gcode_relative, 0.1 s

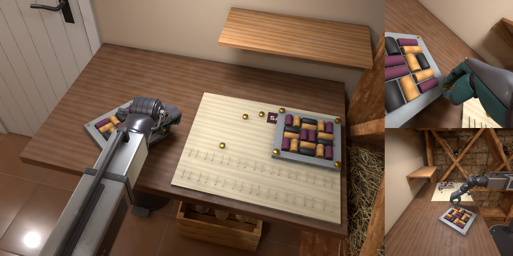R 723 -169 891, 1 1 -100, 93 -36 0, 10, tips 15 35 121, 23 60 122, 6 61 123, -8 29 64, -17 31 56. Base. Camera 2 -270 1725, 66 1 -75, 1 -100 0

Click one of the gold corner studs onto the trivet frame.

G91 G1 X-0.4 Y-0.8 Z0.5 A0.0 B0.0 C0.0 S0.0
M100 (thumb) -1.9 -4.8 1.9
M100 (index) 1.2 4.8 1.1
M100 (middle) 0.5 3.3 1.2
